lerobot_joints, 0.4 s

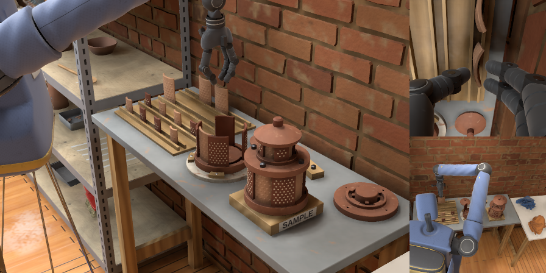R joints 117 3 -113 97 -65 21 161, 716 176 143, 5 3 -100, 92 39 6, 20, tips 0 -22 177, 15 20 178, -15 20 178. Torso joints 606. Base. Camera 331 -1576 826, 17 88 -45, 98 -20 -3
{"j1.pos": 117.4, "j2.pos": 2.9, "j3.pos": -112.5, "j4.pos": 96.8, "j5.pos": -64.6, "j6.pos": 21.5, "j7.pos": 160.9, "grip.pos": 13, "thumb_x.pos": 0.0, "thumb_y.pos": -22.3, "thumb_z.pos": 176.7, "index_x.pos": 15.2, "index_y.pos": 20.2, "index_z.pos": 178.4, "middle_x.pos": -15.2, "middle_y.pos": 20.2, "middle_z.pos": 178.0, "t1.pos": 605.7, "forward.pos": 0.0, "left.pos": 0.0, "turn_left.pos": 0.0}

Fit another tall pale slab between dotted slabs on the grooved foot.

{"j1.pos": 115.6, "j2.pos": 2.6, "j3.pos": -113.7, "j4.pos": 97.0, "j5.pos": -63.5, "j6.pos": 19.4, "j7.pos": 161.3, "grip.pos": 13, "thumb_x.pos": 0.0, "thumb_y.pos": -22.4, "thumb_z.pos": 176.7, "index_x.pos": 15.2, "index_y.pos": 20.3, "index_z.pos": 178.4, "middle_x.pos": -15.2, "middle_y.pos": 19.5, "middle_z.pos": 178.0, "t1.pos": 604.5, "forward.pos": 0.0, "left.pos": 0.0, "turn_left.pos": 0.0}
